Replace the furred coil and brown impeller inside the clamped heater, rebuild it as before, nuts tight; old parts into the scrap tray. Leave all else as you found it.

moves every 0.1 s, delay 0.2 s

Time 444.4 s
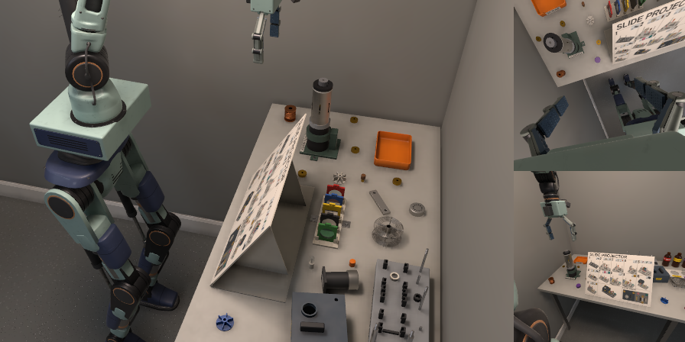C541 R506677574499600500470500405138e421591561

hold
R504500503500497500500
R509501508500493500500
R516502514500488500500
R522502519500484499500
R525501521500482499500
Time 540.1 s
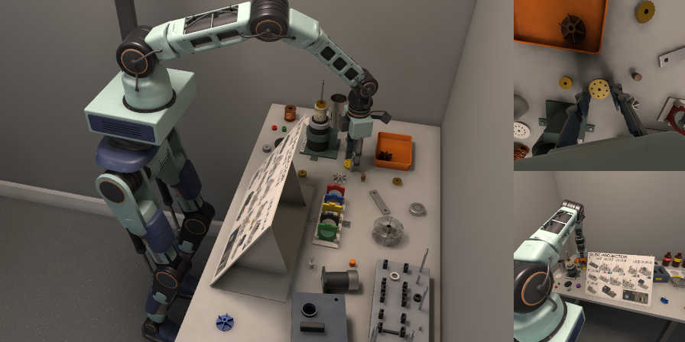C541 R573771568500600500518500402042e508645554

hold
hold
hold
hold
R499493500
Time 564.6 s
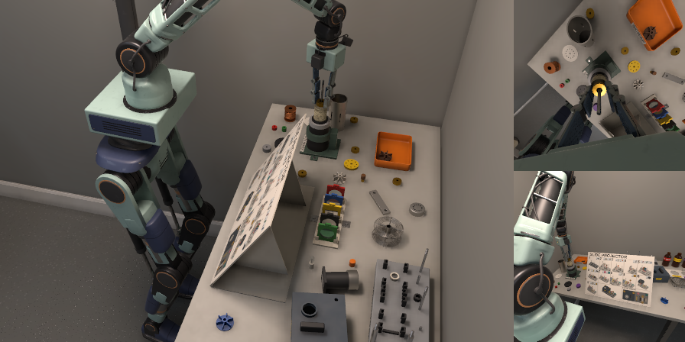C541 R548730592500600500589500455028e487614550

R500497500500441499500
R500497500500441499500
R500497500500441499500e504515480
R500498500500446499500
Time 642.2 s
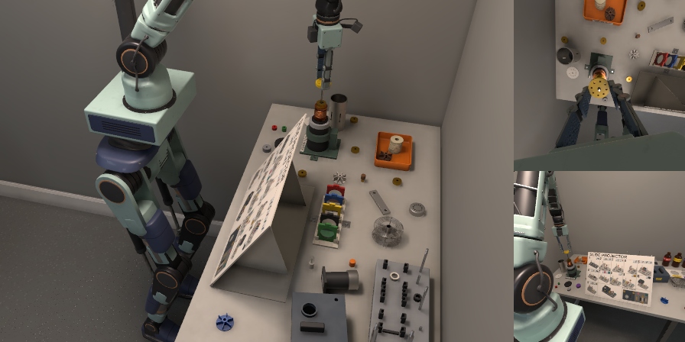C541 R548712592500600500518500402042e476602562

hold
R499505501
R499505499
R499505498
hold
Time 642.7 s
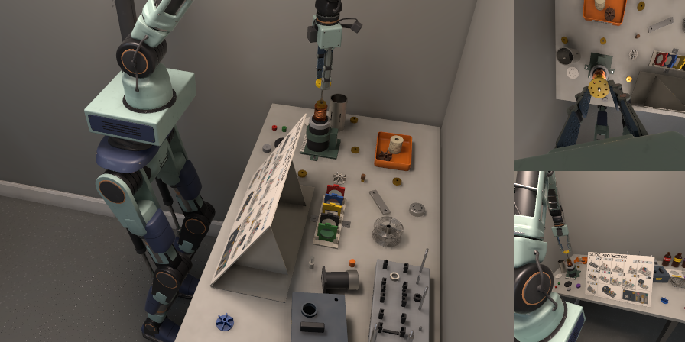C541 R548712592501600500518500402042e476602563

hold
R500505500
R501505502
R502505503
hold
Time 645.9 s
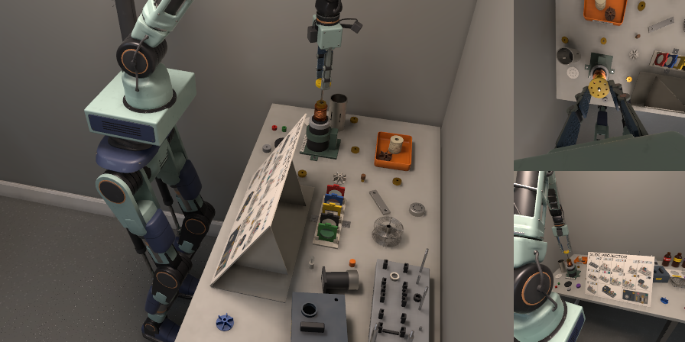C541 R548712592501600500518500402041e475602562

R499500500
hold
R499501500
R499505500
R499511500e506505496
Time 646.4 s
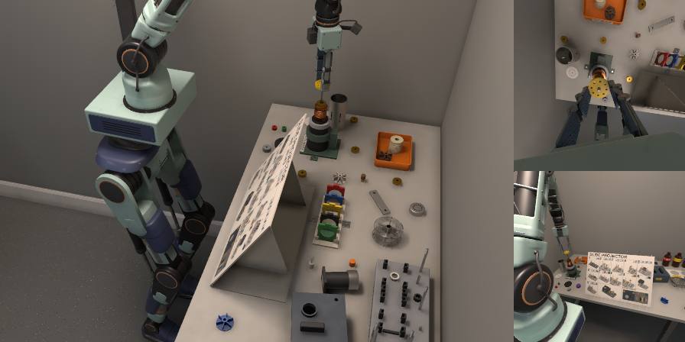C541 R548713592500600500518500402041e476602562

R499519500
R500524500
R500524500
R500521500
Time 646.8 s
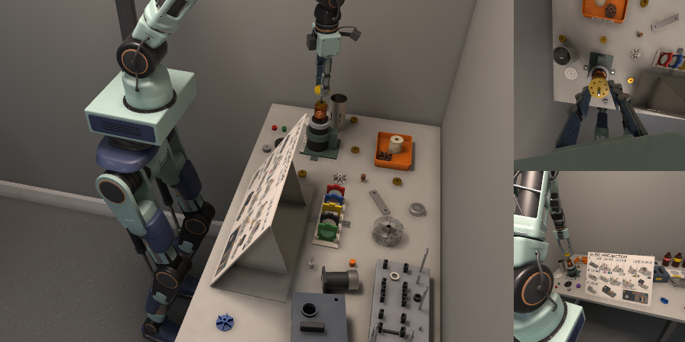C541 R548719592500600500518500402041e478604561

R500515500
R500509500
R500505500
R500503500
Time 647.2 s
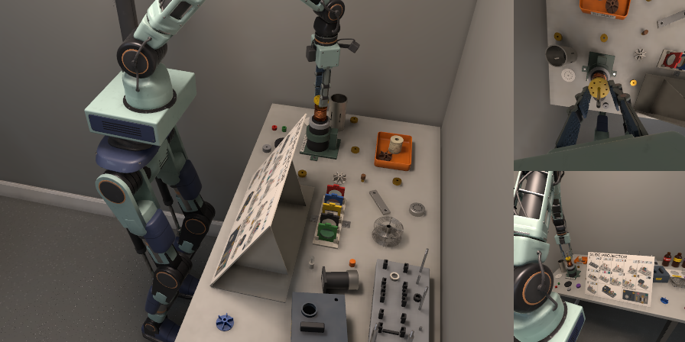C541 R548727592500600500518500402041e482607562

hold
hold
R500501500500500500516
R500500500
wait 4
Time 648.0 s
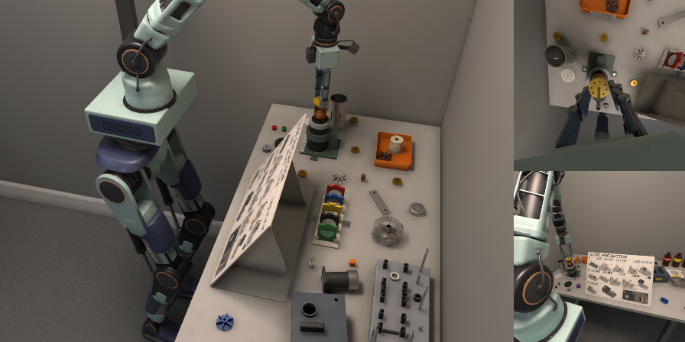C541 R548728592500600500518500402041e483608562

hold
hold
R500492500
R500482500500501500500
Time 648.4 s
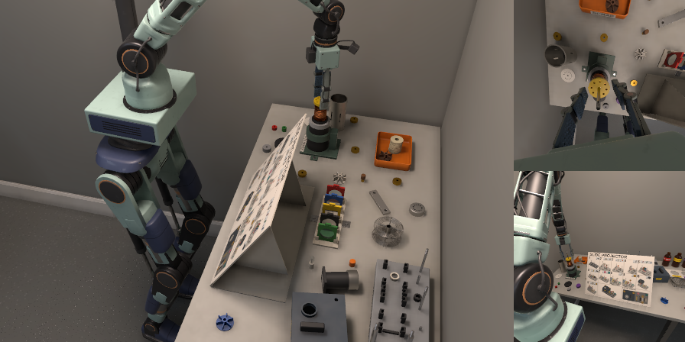C541 R548728592500600500518500402058e483608562

R500469500500504500500
R500458501500506500472
R497457503500506500500
R493463506500506500500
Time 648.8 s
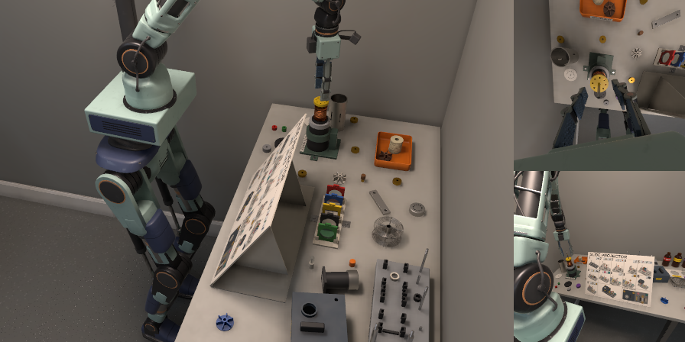C541 R548718592500600500514500401058e479605562

R482477516500506501500
R471490526500507501500
R463501532500507500500
R461509534500508500500
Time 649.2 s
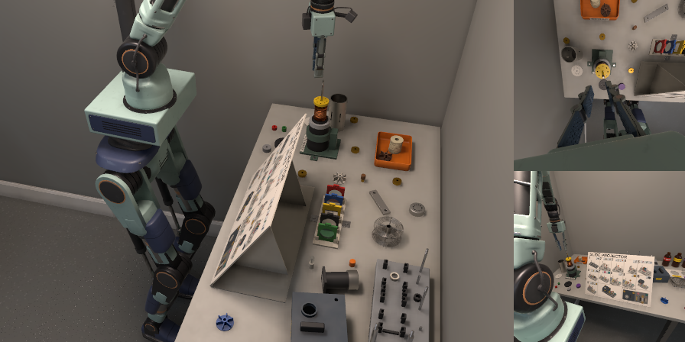C541 R542704597500600500504500400030e470599564

R466521530500509501500
R473533525500509501500
R482544517501509501500
R490550509501509500500
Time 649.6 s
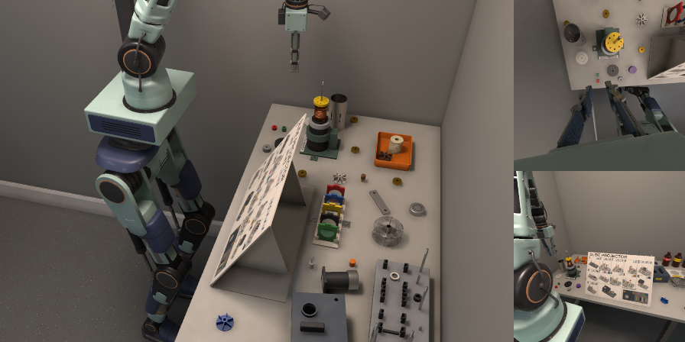C541 R525713611500600499490499401030e464595572

R496552503501508500500e530517506
R498554501500507500500e533521507
R500553499500505500500e532523510
R500552500501503500500
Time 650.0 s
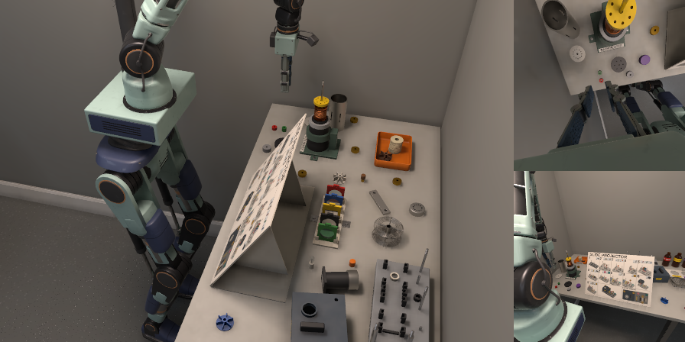C541 R523736614500600499477499403030e476603575

R500549500
R500543500
R500530500
R500516500
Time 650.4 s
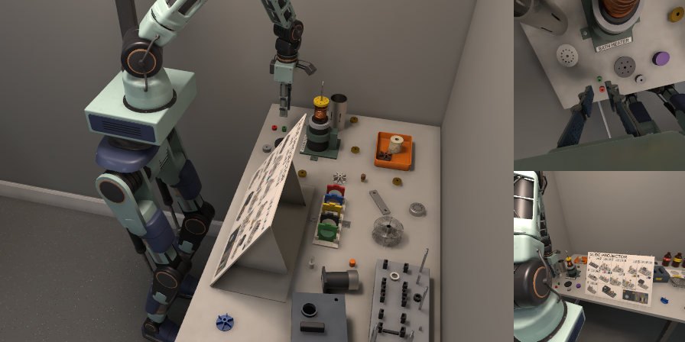C541 R522758614499600500475500403030e489614581

R500508500
hold
R500501500
hold
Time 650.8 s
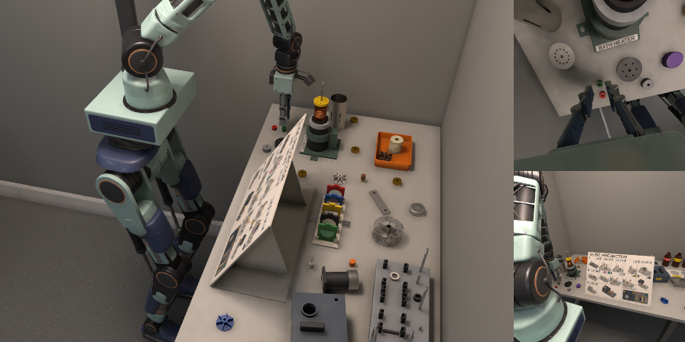C541 R523762614500600500475500403030e491617583

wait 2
R500506500
R500512500
R500515500
R499515500
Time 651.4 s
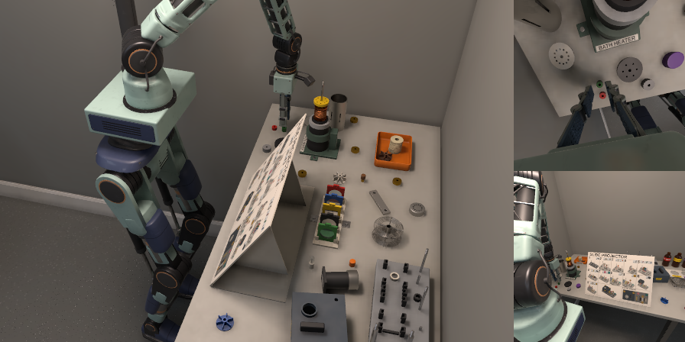C541 R522763614500600500475500403030e491617584

R499513500
R500509500
hold
hold
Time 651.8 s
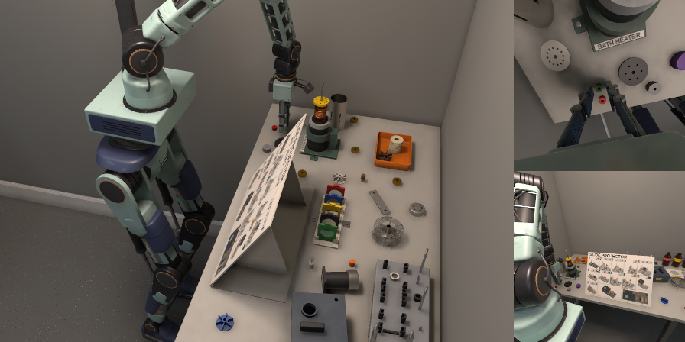C541 R522770614500600500475500403030e494622586

R500500500500500500470
hold
hold
hold
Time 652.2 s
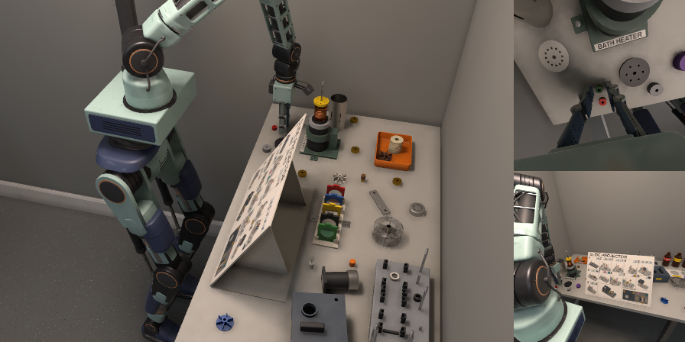C541 R522771614500600500475500403029e495622587

hold
hold
hold
hold
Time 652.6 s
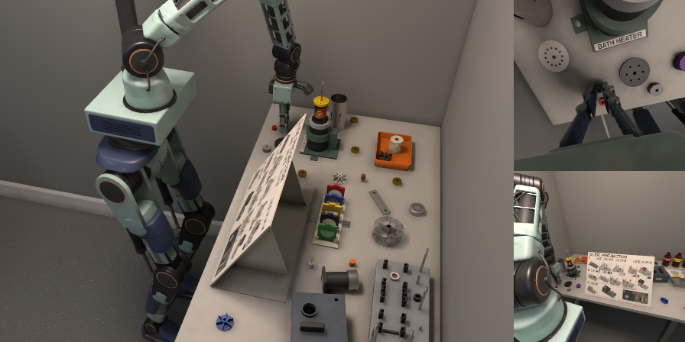C541 R522771614500600500475500403014e495622587

R500494500
R500486500
R500473500
R500462500
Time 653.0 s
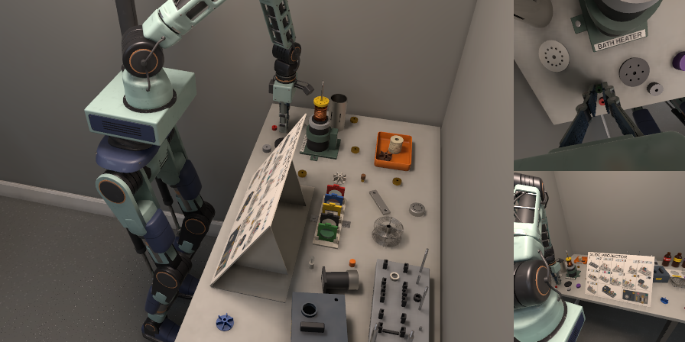C541 R522770614500600500475500403014e494622587

R500454500
R501451499
R501448500500498500500
R500449500500496501500
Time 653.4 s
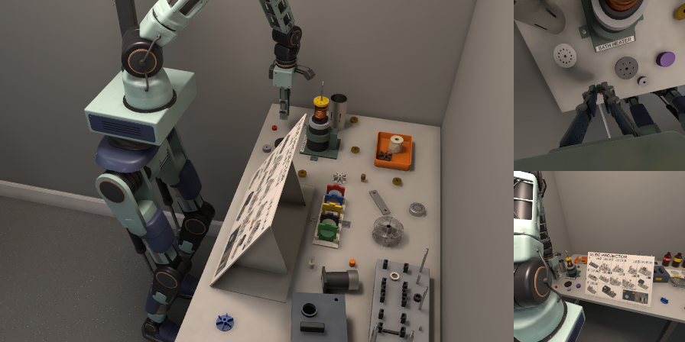C541 R522755614500600500475501403014e486612581

R500448500499494501500e472480485
R500449500499493501500
R502449499500492500500
R504449497500491500500
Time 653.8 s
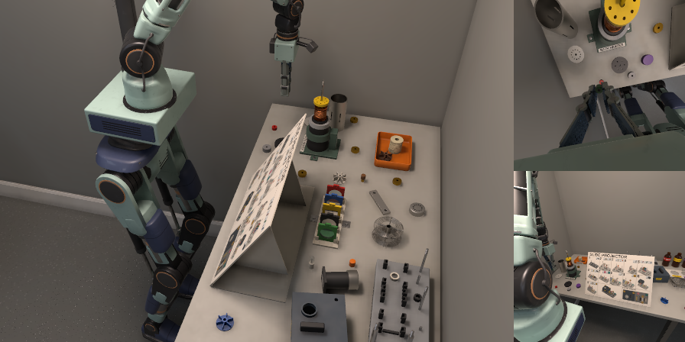C541 R522732614500600500480500402014e473601574

R511453491500490501500
R520459484500489501500
R530472475500489501500
R536483470500490500500
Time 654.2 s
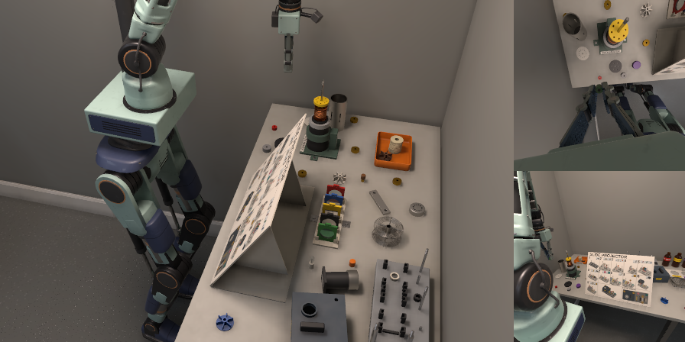C541 R524710612501600500493500400014e462594571

R539493467500491500500
R537500469499492500500
R529505475499493499500
R519509484500495499500
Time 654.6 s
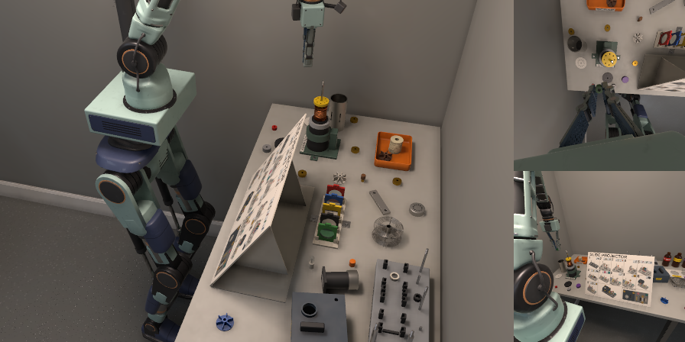C541 R539701600499600501509501400014e466596566

R510511492500496499500
R504512497
hold
R500502501
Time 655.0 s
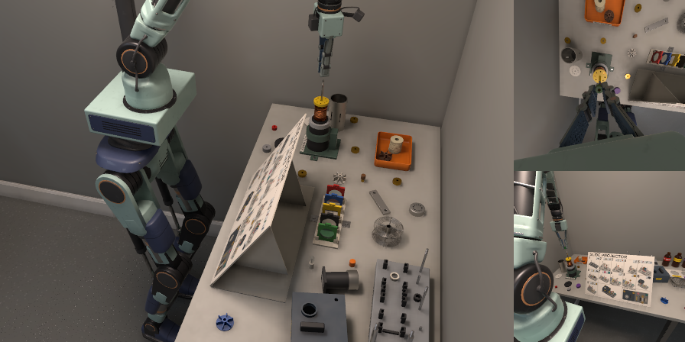C541 R548704592500600500517501402014e473601562

hold
R500500500
R500500499500499500500
R499502499
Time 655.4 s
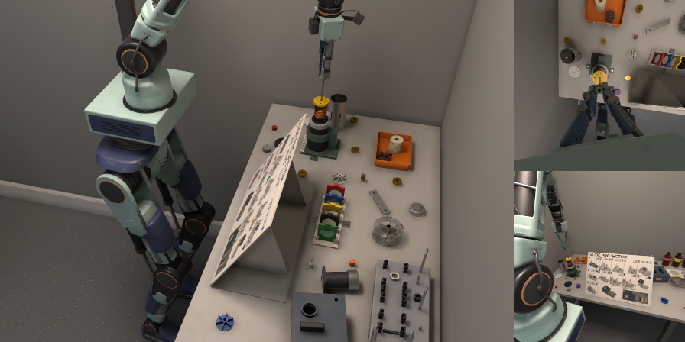C541 R548706592500600500518500402014e474601562

R499504499500500500500
R500505499
R500505500
R500505500
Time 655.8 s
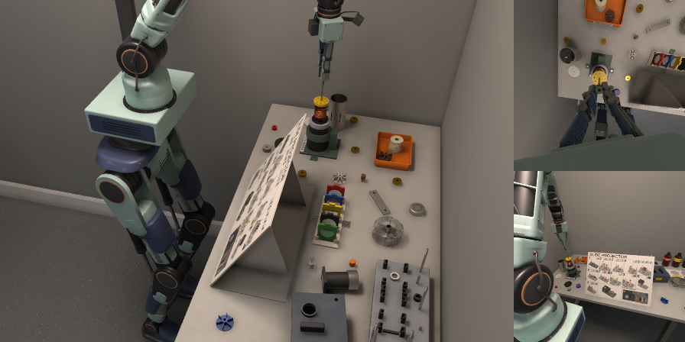C541 R548707592500600500518500402014e474601562

R500505500
hold
hold
hold
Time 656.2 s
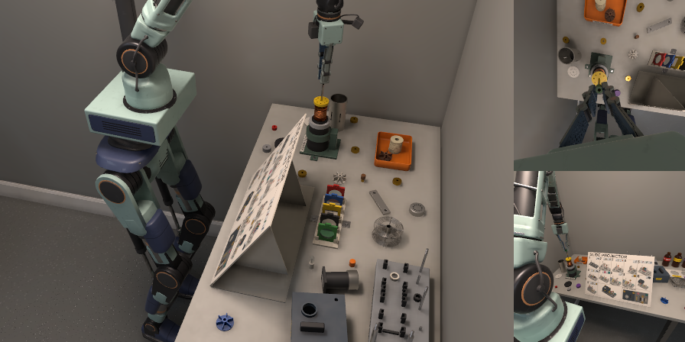C541 R548709592500600500518500402014e475602562

R500502499
R500504499
R500506499
R500506500
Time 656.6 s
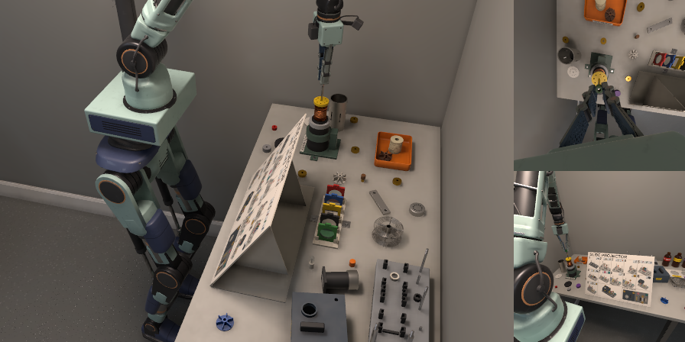C541 R548710592500600500518500402014e475602562

R500505500
R500503500
hold
hold
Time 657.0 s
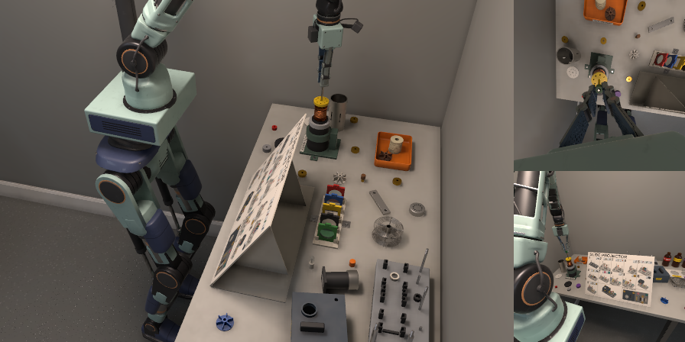C541 R548712592500600500518500402014e476602562

R499503499
hold
R498503499
hold
R497503499
hold
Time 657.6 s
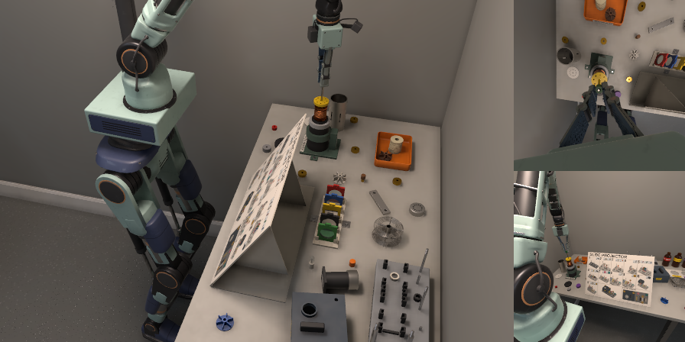C541 R548712592501600500518500402014e475602562

hold
R500503499
R502503500
hold
R503503500
hold
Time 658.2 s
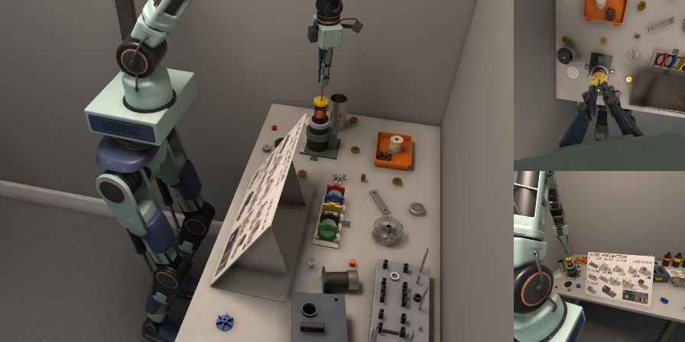C541 R548712592500600500518500402014e476603562

hold
R501503500
R499503501
R499503502
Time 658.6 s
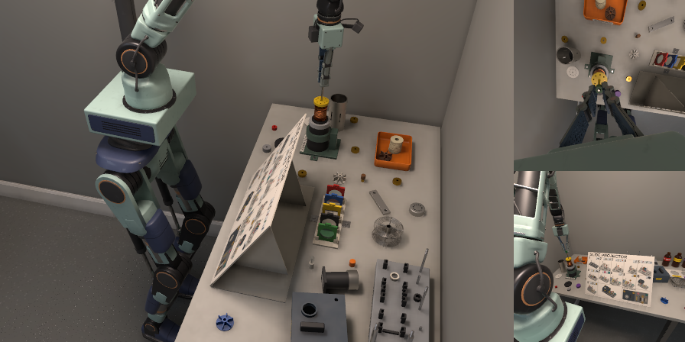C541 R548712592499600500518500402014e476603562

R498503502
hold
hold
hold
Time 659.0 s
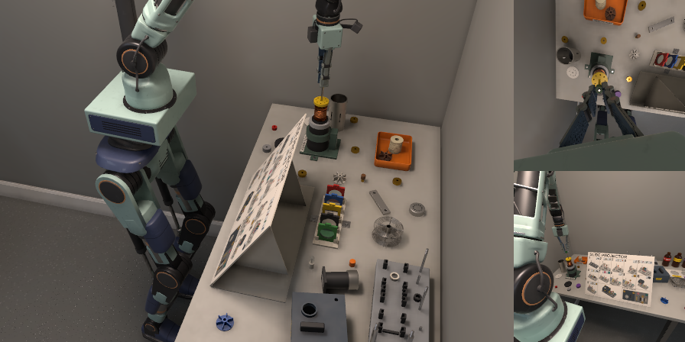C541 R548712592500600500518500402014e476602562

R499507501e504503496
R499515500
R500524500
R500527499
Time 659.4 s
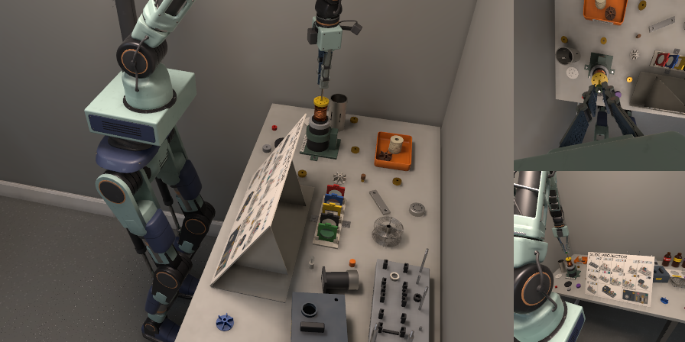C541 R548714592500600500518500402014e476603562

R500522499
R500513499
R500508500
R500505500
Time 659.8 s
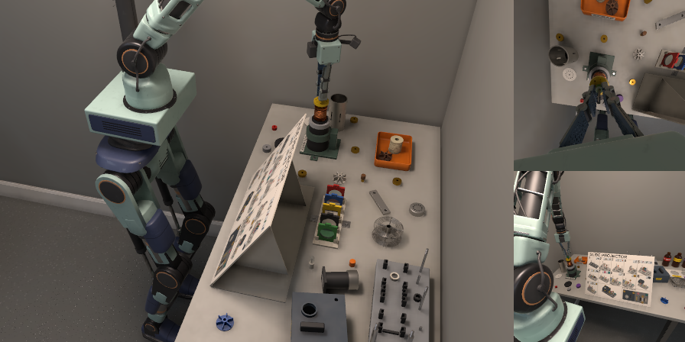C541 R548724592500600500518500402014e481606561

hold
R500502499
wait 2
R500501500500500500514
R500500500
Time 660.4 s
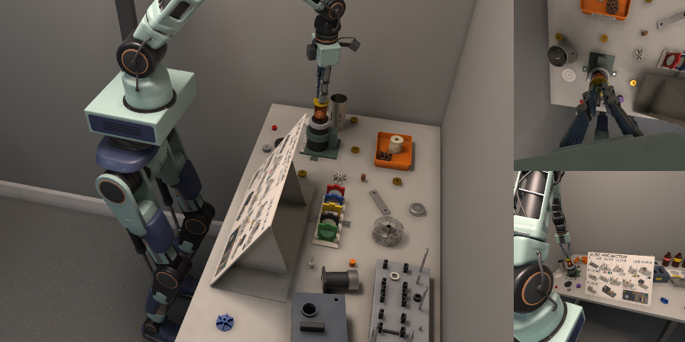C541 R548726592500600500518500402014e482607561

hold
hold
hold
hold
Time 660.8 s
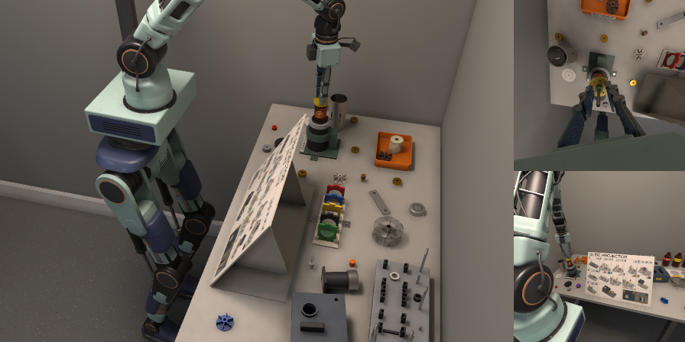C541 R548726592500600500518500402028e482607561

hold
R500492500
R500482500500501500500
R500467500
R500455499500502500500
R498450495500503500500
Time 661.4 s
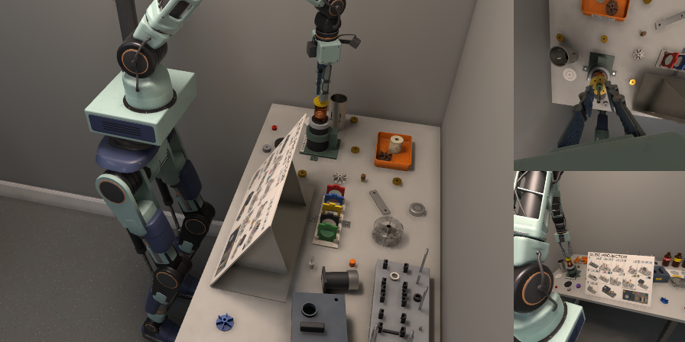C541 R548722592500600500518500402028e480606561

R496451489500503500528
R490465477499503501500
R485479463499503501500
R480492453500503501500
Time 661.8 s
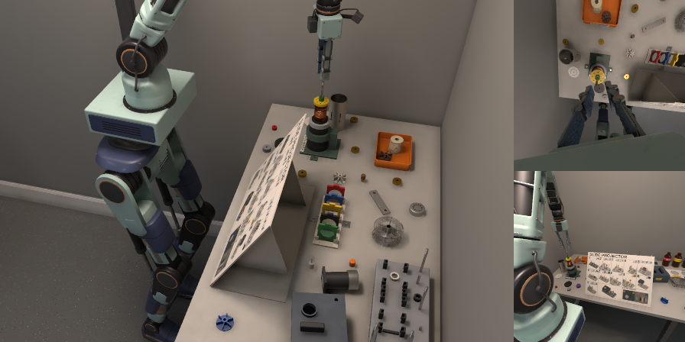C541 R547701589501600500514500401029e470599562

R479498449500503500500
R479500450500503500500
R479500450500503501500
R479500450499502501500
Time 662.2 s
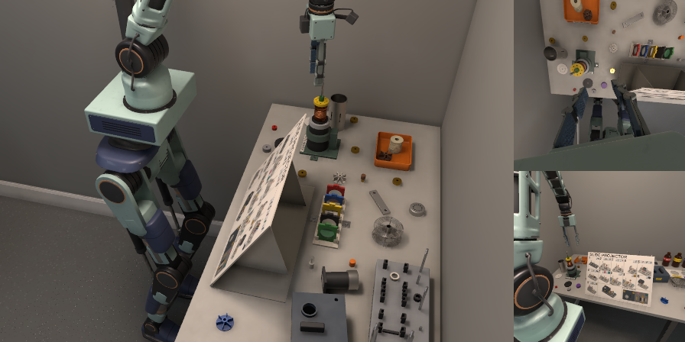C541 R539696571501600500509500400056e458593558

R478500449499502501500
R478500449500503500500
R479501449499503500500
R479500449499503501500
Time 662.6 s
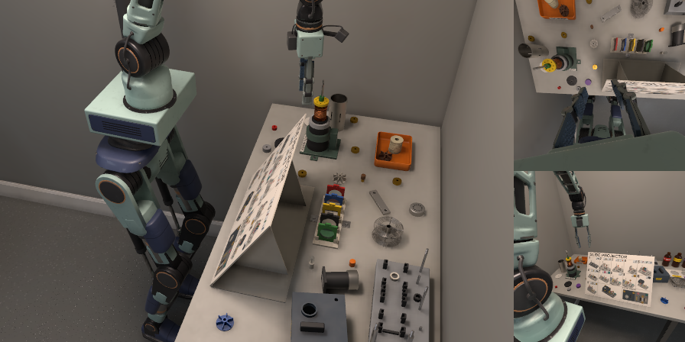C541 R528695546500600501505501400056e448590556

R479500450499503501500
R478500448499503500500
R478500449499503500500
R479500450499503500500e496502485
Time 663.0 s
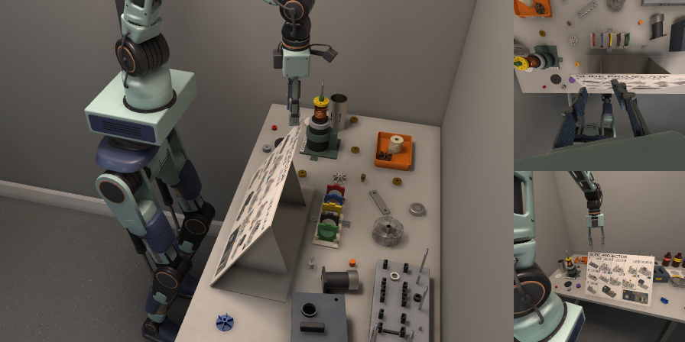C541 R520696526500600500501500400056e445590554

R479501449500503501500
R478500449500503501500
R478500451499502500500
R478500450499502500500
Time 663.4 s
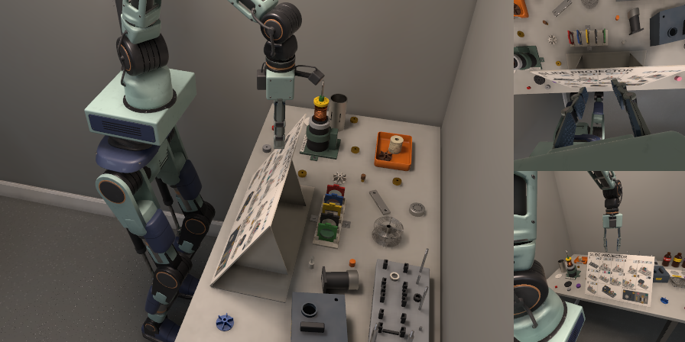C541 R511696504500600501497501400056e444591547

R479500449499503500500
R479501449499503500500
R478500450499503500500
R479500451499503500500
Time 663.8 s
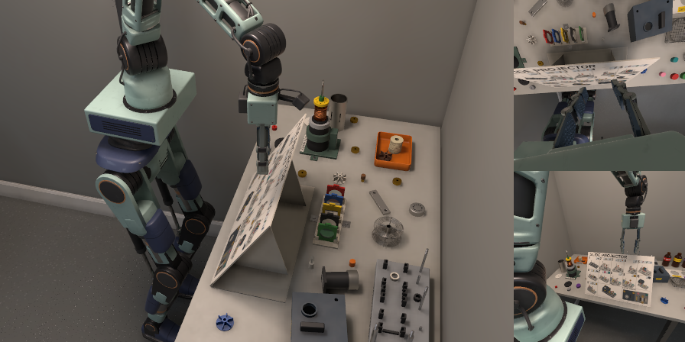C541 R501696482500600501493501400056e444594539

R479501450499503500500
R478503449499503500500
R478505450500503500500
R479512452500503500500
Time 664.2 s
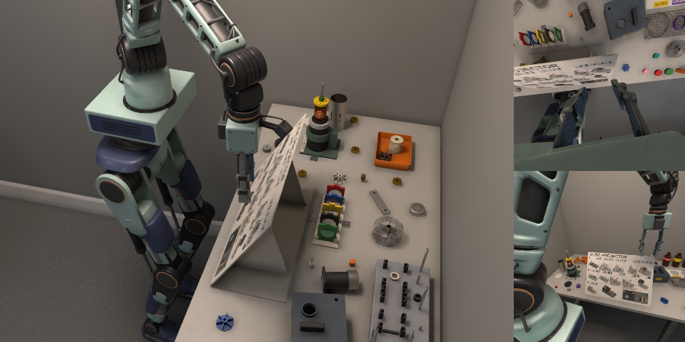C541 R492696460500600500489500401056e444599528

R482522456499504500500
R485533463499504500500
R488543472499504500500e499524473
R492550482499504500500
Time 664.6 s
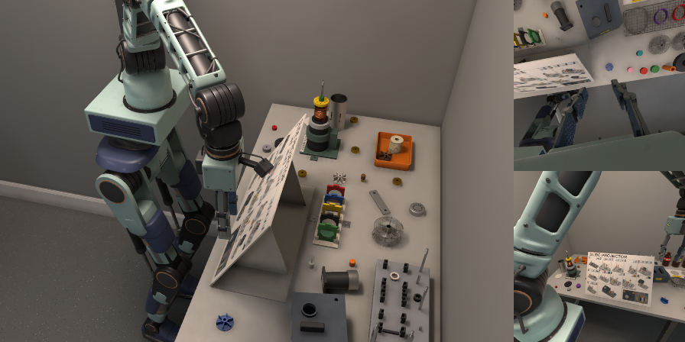C541 R483701439500600501484501401056e444609513

R496553491499503500500
R500553497499502500500
R501554500499503500500
R500554501
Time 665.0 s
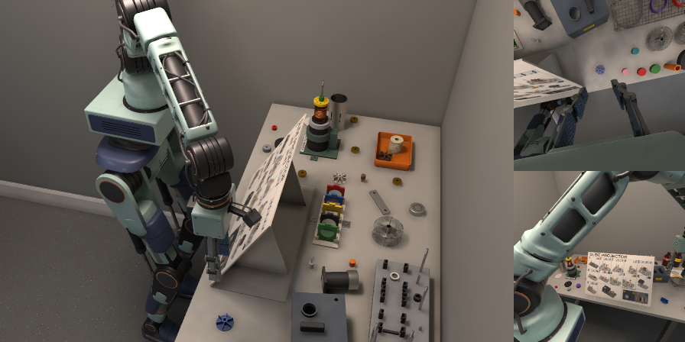C541 R479725430500600501478501402056e446622501

R500555501499501500500
R501552500
R501547501
R500533501
